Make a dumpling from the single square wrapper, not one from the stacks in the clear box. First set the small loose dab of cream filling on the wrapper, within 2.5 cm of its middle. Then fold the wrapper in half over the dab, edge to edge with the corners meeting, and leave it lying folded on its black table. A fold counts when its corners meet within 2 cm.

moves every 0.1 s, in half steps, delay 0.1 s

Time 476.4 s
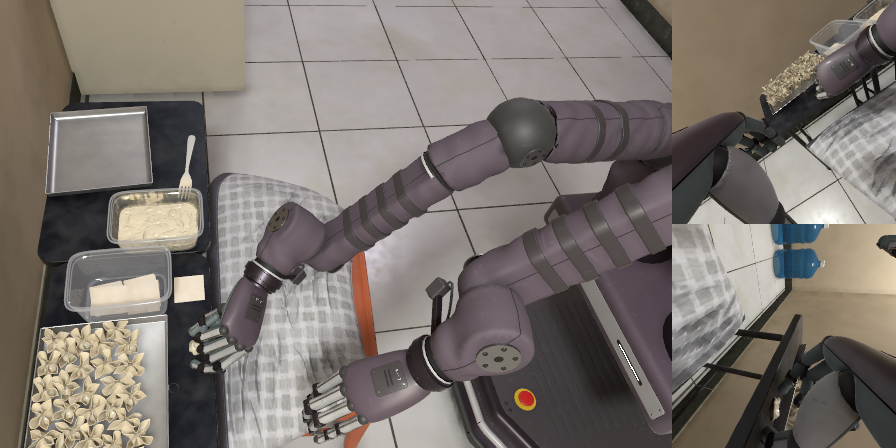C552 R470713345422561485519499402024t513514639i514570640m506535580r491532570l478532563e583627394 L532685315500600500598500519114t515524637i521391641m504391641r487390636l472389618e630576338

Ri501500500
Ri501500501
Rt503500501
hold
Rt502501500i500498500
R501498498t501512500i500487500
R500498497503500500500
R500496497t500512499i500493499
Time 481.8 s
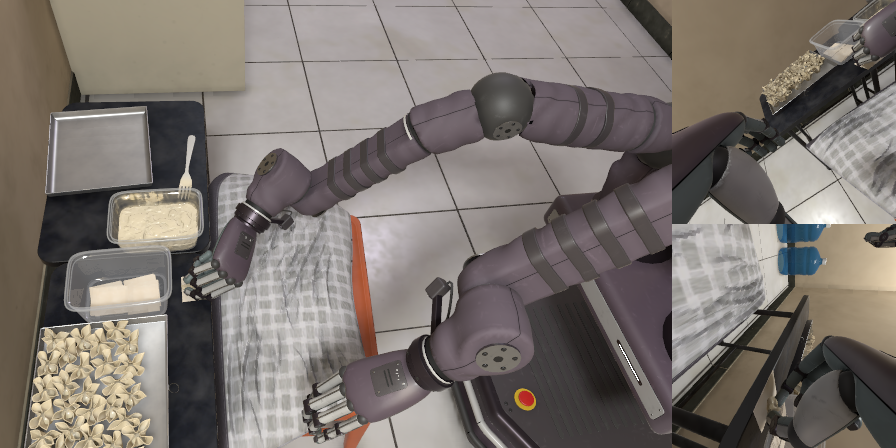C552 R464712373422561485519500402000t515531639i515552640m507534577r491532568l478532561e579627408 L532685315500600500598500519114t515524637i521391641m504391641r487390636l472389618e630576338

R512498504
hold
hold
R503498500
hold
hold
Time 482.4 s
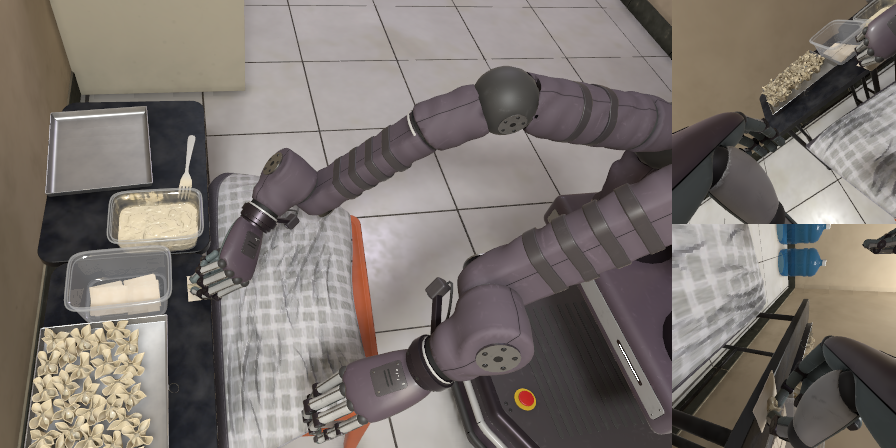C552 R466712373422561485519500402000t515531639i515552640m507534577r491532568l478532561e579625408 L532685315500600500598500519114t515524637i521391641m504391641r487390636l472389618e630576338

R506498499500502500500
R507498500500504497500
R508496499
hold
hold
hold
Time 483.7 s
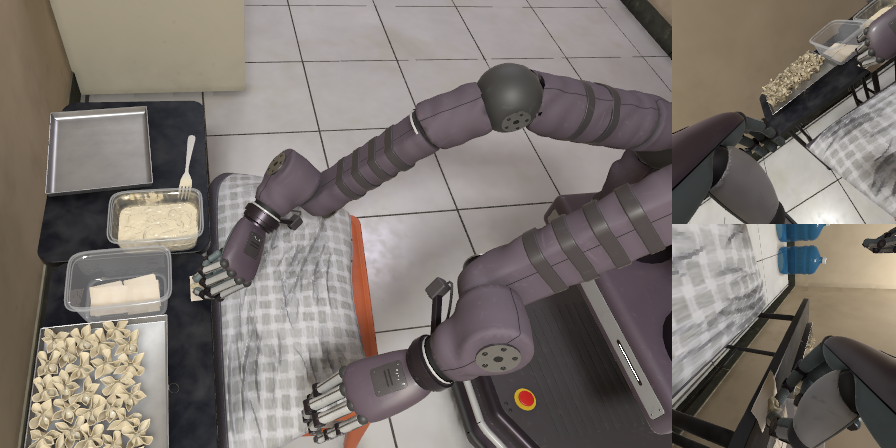C552 R467712374422561487517500401002t515528639i515555640m507535579r491532569l478532562e580623408 L532685315500600500598500519114t515524637i521391641m504391641r487390636l472389618e630576338

hold
hold
hold
R496456499
R491422499
R490418497
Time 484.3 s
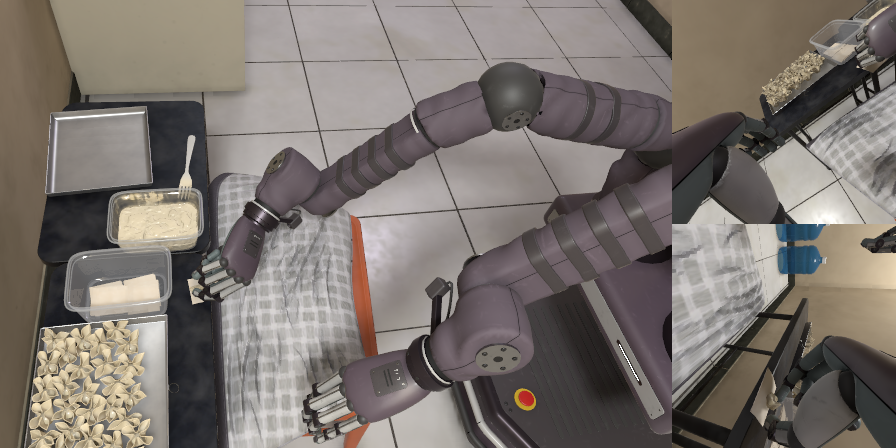C552 R466710374422561487517500401006t515526639i515558641m507536579r491532570l478532562e580623408 L532685315500600500598500519114t515524637i521391641m504391641r487390636l472389618e630576338

hold
hold
hold
hold
hold
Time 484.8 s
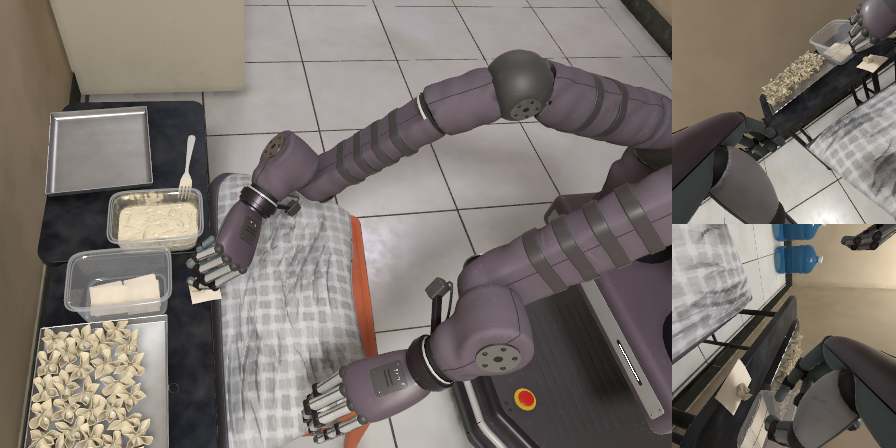C552 R465701373422561487517500401006t515526639i515558641m507536579r491532570l478532562e582617408 L532685315500600500598500519114t515524637i521391641m504391641r487390636l472389618e630576338

R520504503t500498500i500502500
R540514510499500502500
R562528513498498503500e512468497
R573538516499498504500
R568548515499498504500
R557556514
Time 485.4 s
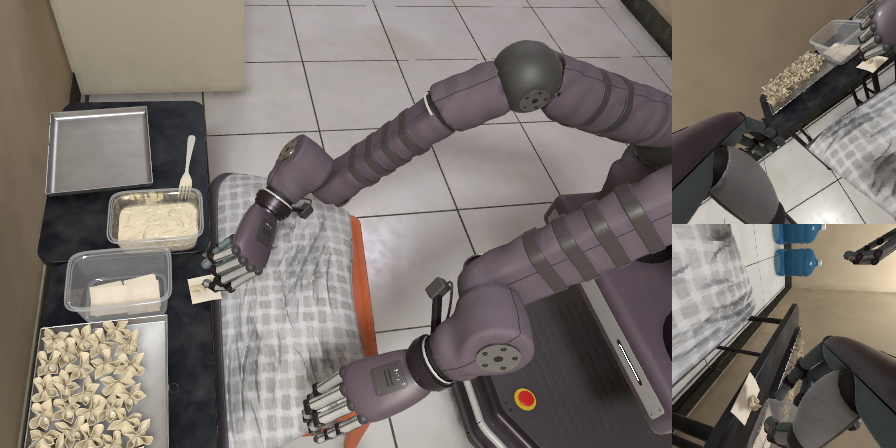C552 R473705375421560486518499402009t515524639i515560641m507536579r491532570l478532562e583613408 L532685315500600500598500519114t515524637i521391641m504391641r487390636l472389618e630576338

R536558509
R516556505
R497544498
R482530494
R474510491
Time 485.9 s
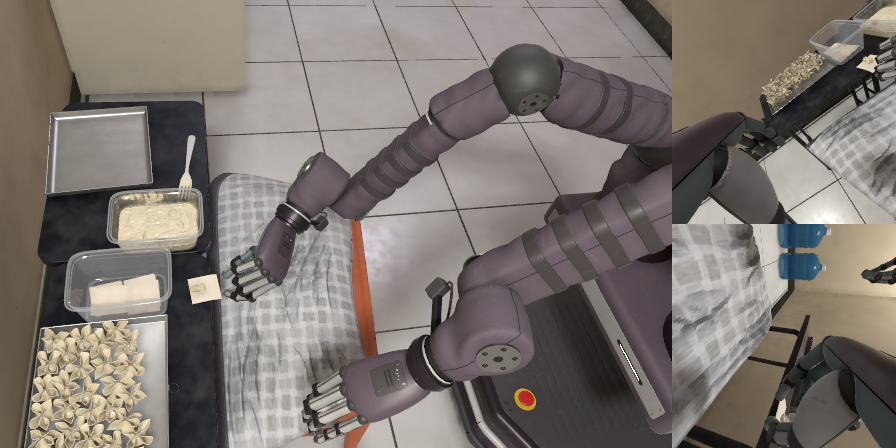C552 R479716377421559485518500402009t515524639i515560641m507536579r491532570l478532562e582615408 L532685315500600500598500519114t515524637i521391641m504391641r487390636l472389618e630576338

R474496491
R480482493
R490476497
R494470498
R495470496500498500500
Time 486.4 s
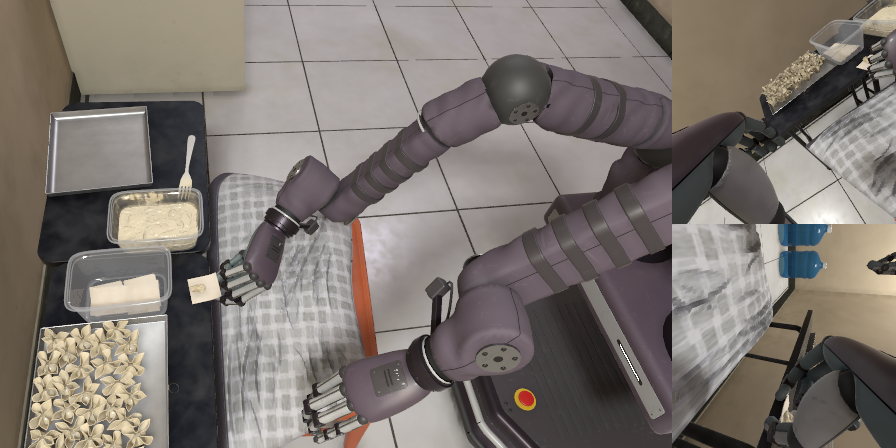C552 R475715375421559485518500402009t515524639i515560641m507536579r491532570l478532562e581618408 L532685315500600500598500519114t515524637i521391641m504391641r487390636l472389618e630576338

R492472497499494502500
R487474498499490502500
R484476498499486502500
R480480497500482500500
R480486497500482500500
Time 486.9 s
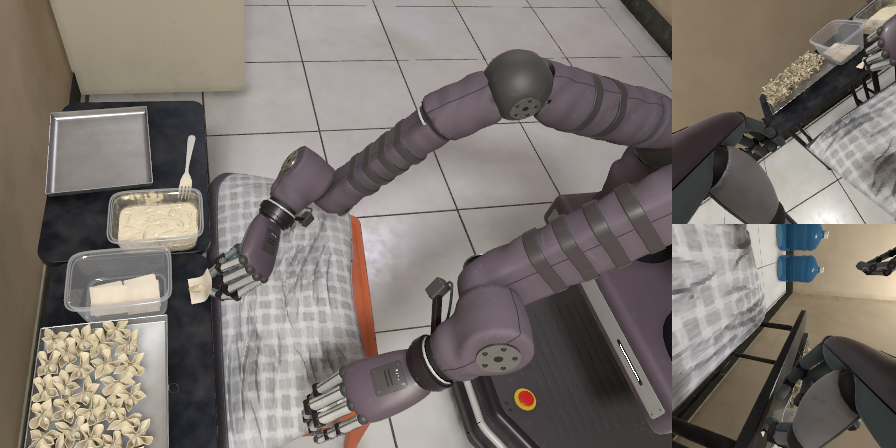C552 R472710375421559481523499403009t515524639i515560641m507536579r491532570l478532562e581619410 L532685315500600500598500519114t515524637i521391641m504391641r487390636l472389618e630576338

R479490495500484500500
R482494494
R484496495500494500500
hold
hold
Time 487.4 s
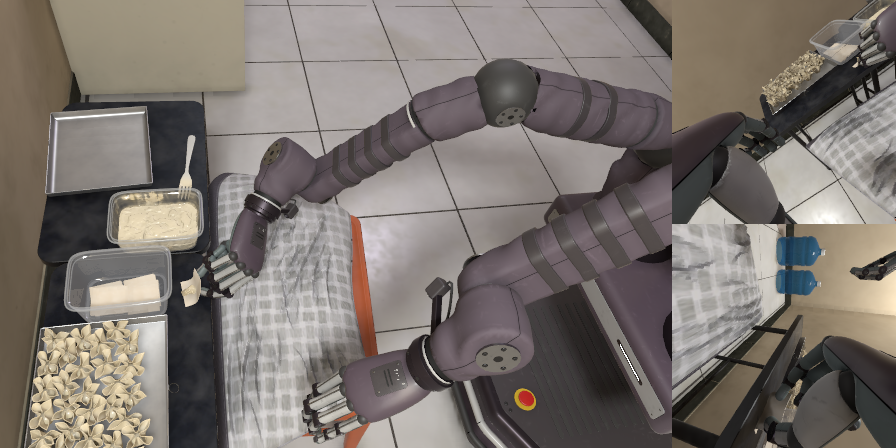C552 R469709373423559475531499405009t515524639i515560641m507536579r491532570l478532562e579624411 L532685315500600500598500519114t515524637i521391641m504391641r487390636l472389618e630576338

hold
hold
R497498498499502502500
R492498497499504504500
R486498495498508506500
R483498493499510509500
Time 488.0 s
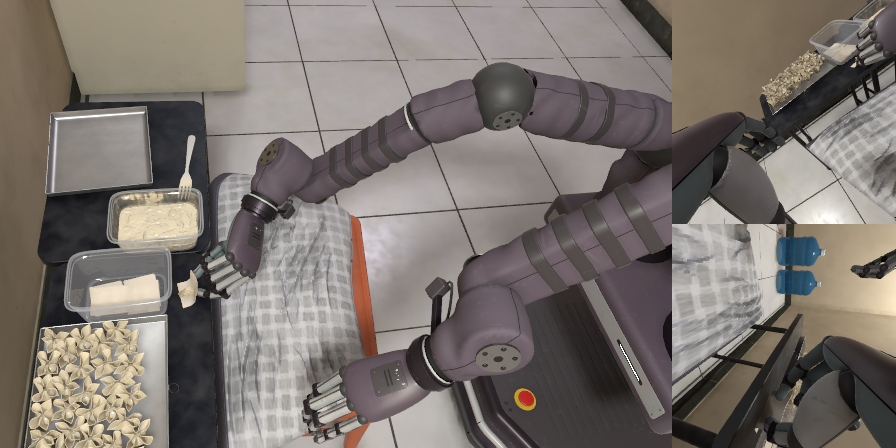C552 R467709373423558475531499405009t515524639i515560641m507536579r491532570l478532562e579625411 L532685315500600500598500519114t515524637i521391641m504391641r487390636l472389618e630576338

R480498490499512509500
R480500490497512510500
R480500490497512510500
R479500492499512509500
R479498492499510509500
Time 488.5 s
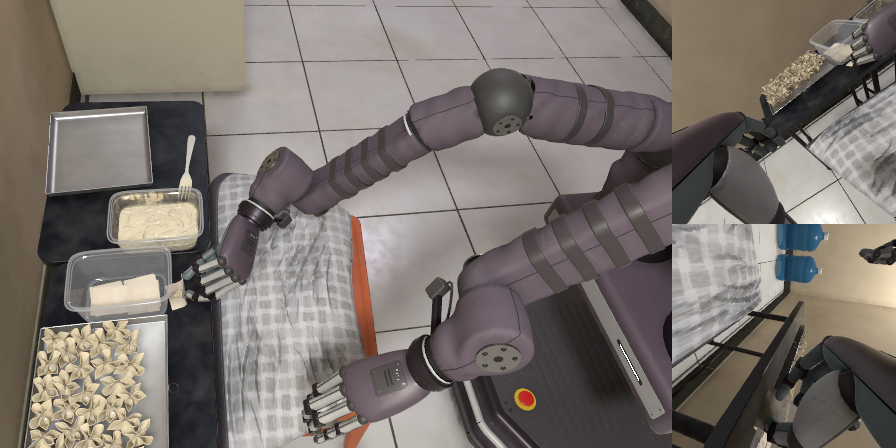C552 R463709372418553480524500403009t515524639i515560641m507536579r491532570l478532562e579627410 L532685315500600500598500519114t515524637i521391641m504391641r487390636l472389618e630576338

R479498492500508507500
R482500494
R485500497
R490500497
hold
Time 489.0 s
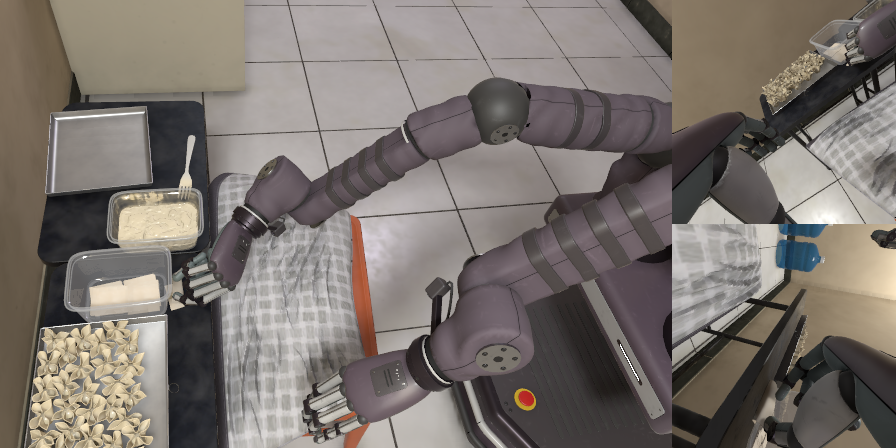C552 R459709371415550483519500402009t515524639i515560641m507536579r491532570l478532562e578630408 L532685315500600500598500519114t515524637i521391641m504391641r487390636l472389618e630576338

hold
hold
hold
R500496500497494500500
R500496500496486499500
R500498500494480498500
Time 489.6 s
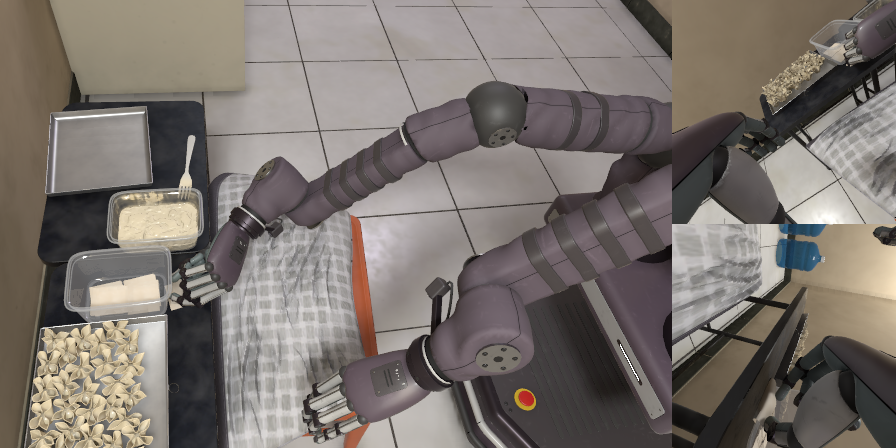C552 R458709370415550483520500402009t515524639i515560641m507536579r491532570l478532562e578632408 L532685315500600500598500519114t515524637i521391641m504391641r487390636l472389618e630576338

R500498500494478498500
R503500500494478498500
R503498500494478498500
hold
R503498500498490499500
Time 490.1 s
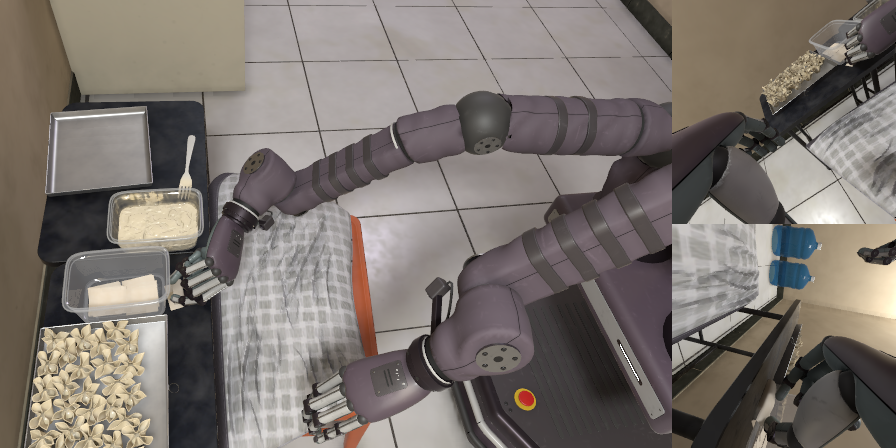C552 R458710370419550470533496406009t515524639i515560641m507536579r491532570l478532562e576641413 L532685315500600500598500519114t515524637i521391641m504391641r487390636l472389618e630576338

hold
R503498500
hold
hold
R503498500
R501500498499502502500
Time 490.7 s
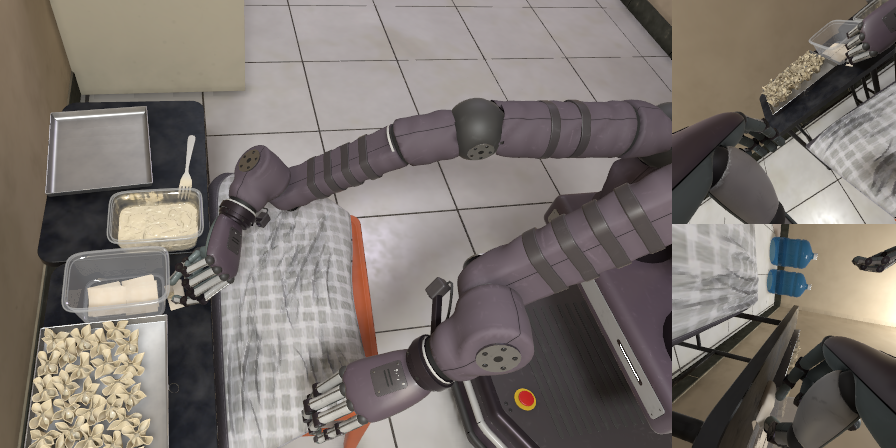C552 R458710369421550466537495407009t515524639i515560641m507536579r491532570l478532562e576645414 L532685315500600500598500519114t515524637i521391641m504391641r487390636l472389618e630576338

R501504498
R500506497497504500500
R500510497
R498510499
R498512499
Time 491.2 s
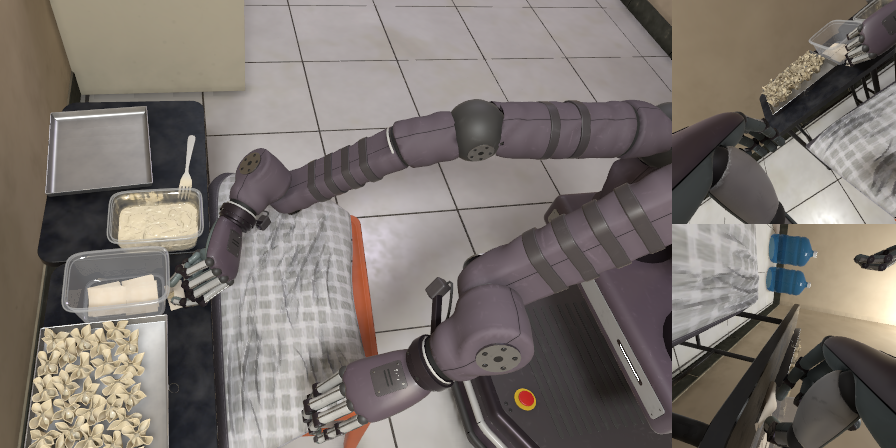C552 R458711369420550466535494407009t515524639i515560641m507536579r491532570l478532562e576646414 L532685315500600500598500519114t515524637i521391641m504391641r487390636l472389618e630576338

R500510500
R501510498
R503510500
hold
R502506501t503499501
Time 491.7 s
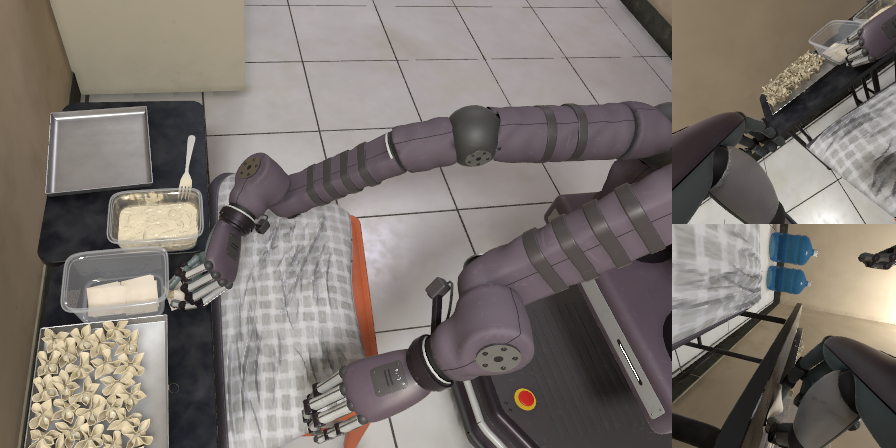C552 R457713369420549467535494407009t513524639i515560641m507536579r491532570l478532562e576649414 L532685315500600500598500519114t515524637i521391641m504391641r487390636l472389618e630576338

R503498500
Rt504499501
hold
Rt505499500
hold
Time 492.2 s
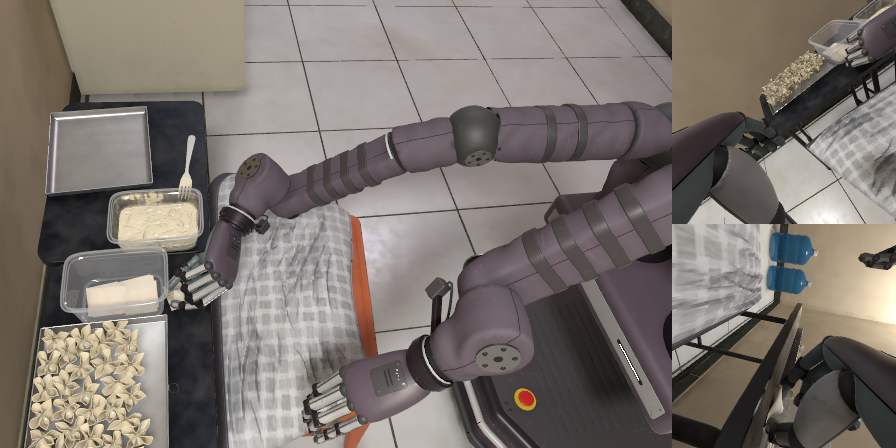C552 R457713369420549467535494407009t513524640i515560641m507536579r491532570l478532562e576649414 L532685315500600500598500519114t515524637i521391641m504391641r487390636l472389618e630576338

Rt505499500
R506494502
R512482504t505499500
R521468505
R533454509
R545446510t499500500
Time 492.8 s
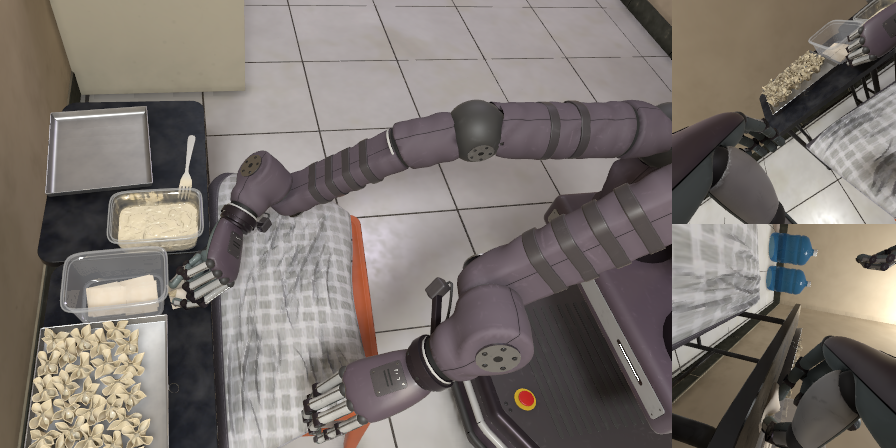C552 R458711369420550467535494406010t518523640i515560641m507536579r491532570l478532562e576644414 L532685315500600500598500519114t515524637i521391641m504391641r487390636l472389618e630576338

R549450514t497501500
R545460510t497501500
hold
hold
hold
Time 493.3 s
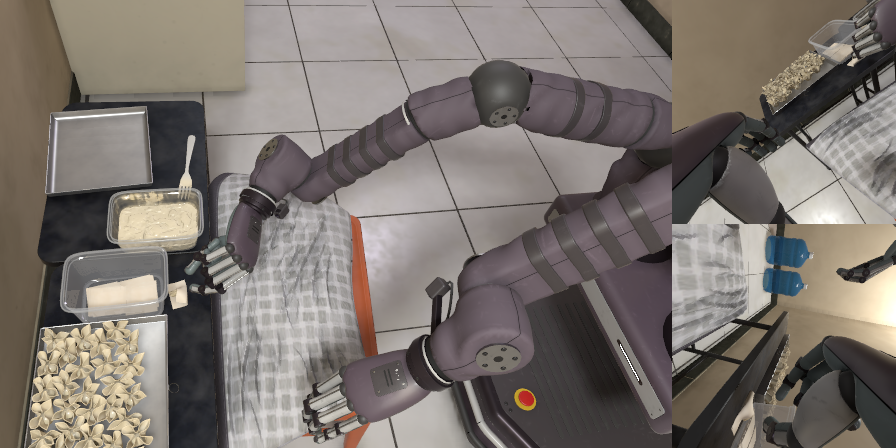C552 R466703371420549467535494406009t516524639i515560641m507536579r491532570l478532562e579625414 L532685315500600500598500519114t515524637i521391641m504391641r487390636l472389618e630576338

hold
R503496500
hold
hold
R529484511t500489500i500511500
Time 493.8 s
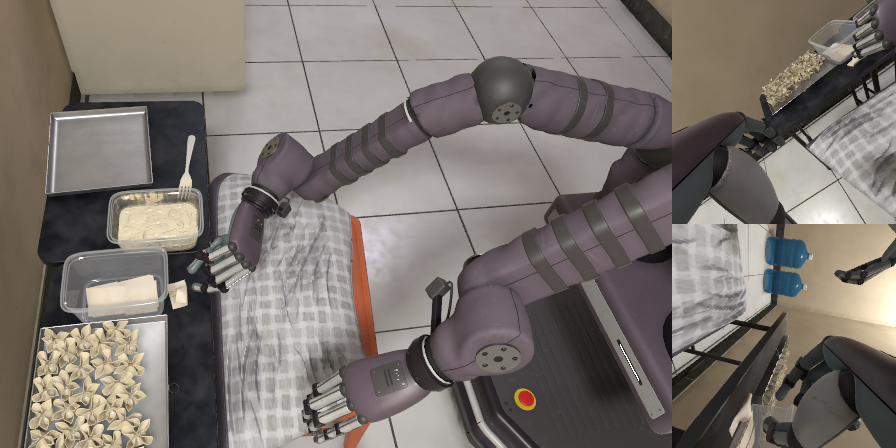C552 R467702372420550467535494407009t516524639i515560641m507536579r491532570l478532562e579624414 L532685315500600500598500519114t515524637i521391641m504391641r487390636l472389618e630576338

R557468524t500485500i500515500
R580454533
R588448535
R590450536
R587452534
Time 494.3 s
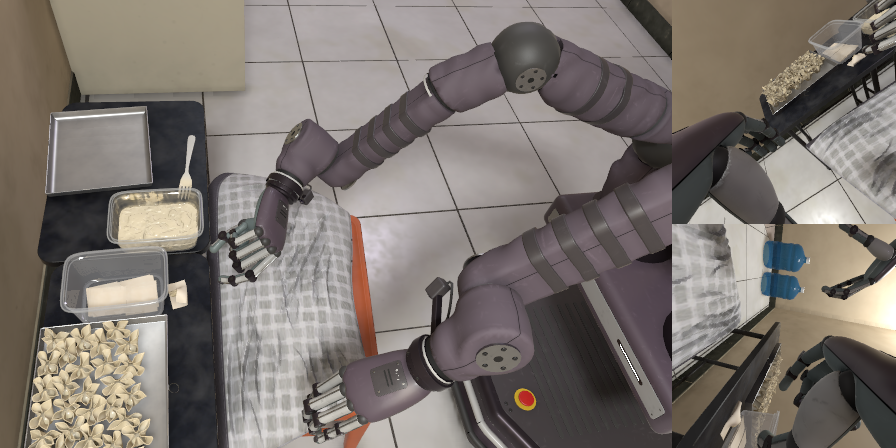C552 R478696377420549467535494406031t516509640i515575641m507536579r491532570l478532562e583611416 L532685315500600500598500519114t515524637i521391641m504391640r487390636l472389618e630576338

R566464526
hold
hold
hold
hold
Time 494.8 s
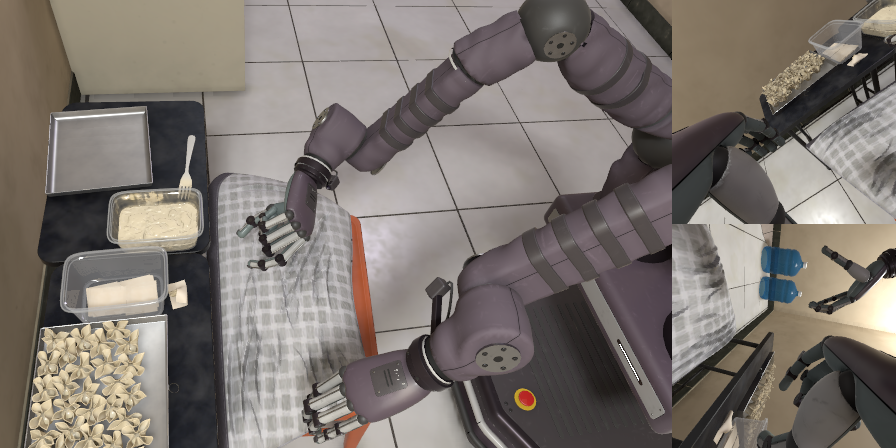C552 R488691381420549467535494407032t516509640i515575641m507536579r491532570l478532562e589599419 L532685315500600500598500519114t515524637i521391641m504391641r487390636l472389618e630576338

hold
hold
hold
hold
hold
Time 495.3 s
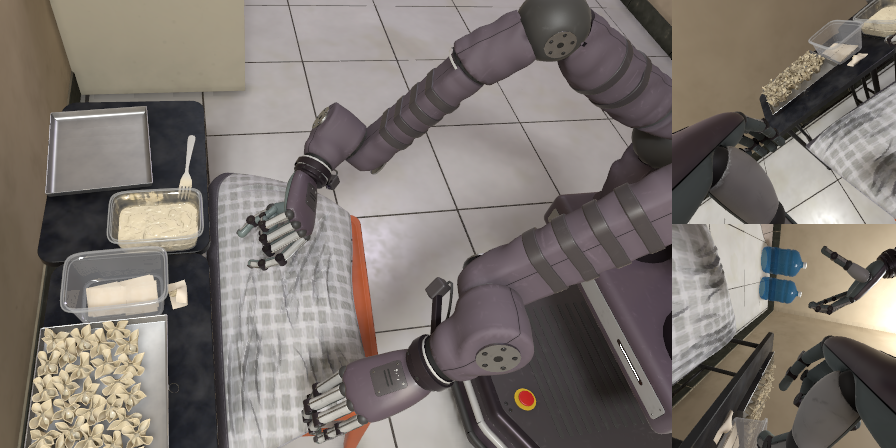C552 R488691381420550467535494407032t516509640i515575641m507536579r491532570l478532562e589599419 L532685315500600500598500519114t515524637i521391641m504391641r487390636l472389618e630576338

hold
hold
hold
hold
hold
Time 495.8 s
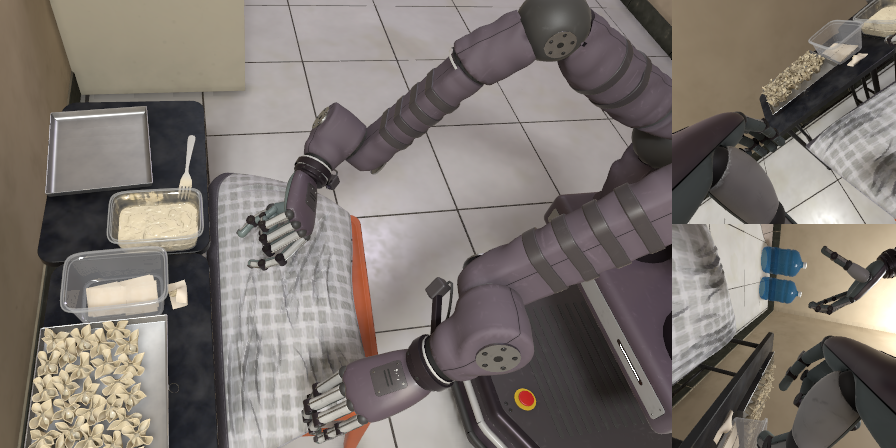C552 R488691381420550467535494407032t516509640i515575641m507536579r491532570l478532562e589599419 L532685315500600500598500519114t515524637i521391641m504391641r487390636l472389618e630576338

done
